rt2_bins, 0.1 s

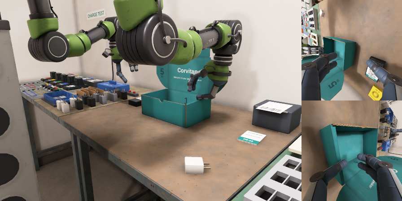R 506 -91 113, -4 70 -72, -4 72 70, 23, tips 0 -18 144, 12 21 147, -12 22 146. L 431 227 162, 3 -64 -77, -4 76 -64, 70, tips 0 44 145, 12 -43 146, -12 -43 147. Base. Camera -136 -575 299, 63 73 -26, 75 -66 -3

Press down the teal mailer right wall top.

0 128 128 128 128 128 128 198 128 127 129 128 128 128 128 128 128 128 128 128 128 128 128 112 128 128 128 128 128 128 128 128 128 128 128 128
